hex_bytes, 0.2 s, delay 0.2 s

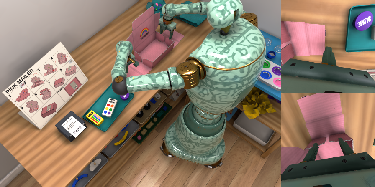R 175 1257 1293, -2 100 0, 76 1 -64, 67. L -89 1260 980, 0 100 0, -77 0 -63, 0. Base. Camera 1341, 0 84 54, 100 0 0

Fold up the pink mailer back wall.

80080080080080080061B80A81A850801802787FF1800800800
